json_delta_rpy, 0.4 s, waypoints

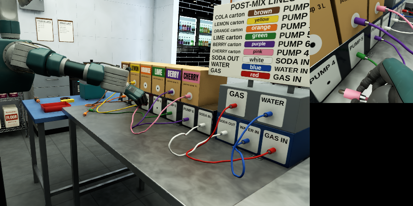R 611 -235 906, 59 7 -80, 12 -99 0, 4, tips 17 33 124, 16 60 125, 7 45 63, -10 43 56, -22 42 51. Base. Camera -219 -1124 1195, 70 68 -23, 70 -71 3

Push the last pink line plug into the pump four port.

{"arm": {"position": {"x": 31.7, "y": -7.5, "z": -27.6}, "rotation": {"roll": -0.4, "pitch": 0.5, "yaw": -14.7}, "grip": 0.00, "thumb": {"thumb_x": 1.0, "thumb_y": 13.1, "thumb_z": -4.0}, "index": {"index_x": 2.0, "index_y": -13.1, "index_z": -5.0}, "middle": {"middle_x": 0.0, "middle_y": 0.1, "middle_z": 0.0}, "ring": {"ring_x": -0.1, "ring_y": 0.3, "ring_z": -0.1}, "little": {"little_x": 0.6, "little_y": -0.8, "little_z": 0.1}}, "base": {"forward": -0.1, "left": -0.1, "turn_left": 0.0}}
